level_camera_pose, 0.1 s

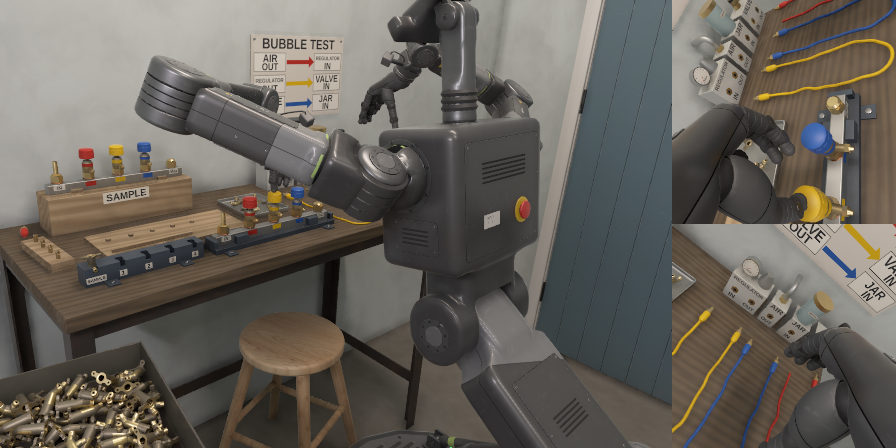R 126 244 1440, 0 100 0, -69 0 73, 96, tips 15 -12 123, 21 106 124, 4 106 125, -13 107 122, -28 104 102. L -111 360 1224, 0 100 0, -24 -1 -97, 38, tips 15 -20 124, 24 -73 126, 6 -73 125, -10 -40 66, -21 -39 60. Base. Camera 479, 2 35 94, 100 -6 0
R532561610500600500431500573096t500500500i500500500m500500500r500500500l500500500 L472590556500600500476499403038t500500500i500500500m500500500r500500500l500500500 B500500500

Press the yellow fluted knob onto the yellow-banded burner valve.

L472595556500600499476499403037t501499500
